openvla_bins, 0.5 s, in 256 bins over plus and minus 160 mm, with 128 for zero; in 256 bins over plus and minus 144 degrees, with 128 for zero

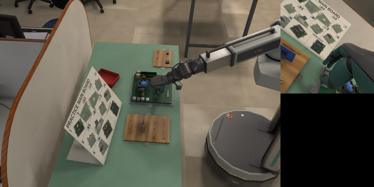R 66 7 1556, -28 72 64, -96 -26 -13, 25, tips 15 28 122, 23 67 123, 7 67 123, -8 31 78, -18 32 70. Base. Camera 1228, 0 -71 -71

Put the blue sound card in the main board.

94 201 76 130 133 123 68 128 128 128 128 128 128 128 128 128 128 128 128 128 128 128 128 128 128
